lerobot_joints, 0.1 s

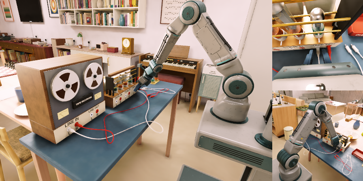R joints 1 35 -13 117 -67 -15 60, 622 -85 858, 57 2 -82, 2 -100 -1, 30. Torso joints 488. Base. Camera 138 806 1264, 45 -81 -38, -87 -49 3
{"j1.pos": 0.9, "j2.pos": 34.7, "j3.pos": -13.0, "j4.pos": 117.4, "j5.pos": -66.6, "j6.pos": -14.8, "j7.pos": 59.8, "grip.pos": 27, "t1.pos": 488.3, "forward.pos": 0.0, "left.pos": 0.0, "turn_left.pos": 0.0}

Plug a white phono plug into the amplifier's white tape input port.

{"j1.pos": 5.3, "j2.pos": 31.6, "j3.pos": -11.6, "j4.pos": 118.6, "j5.pos": -78.9, "j6.pos": -16.4, "j7.pos": 66.0, "grip.pos": 27, "t1.pos": 488.1, "forward.pos": 0.1, "left.pos": 0.0, "turn_left.pos": 0.0}
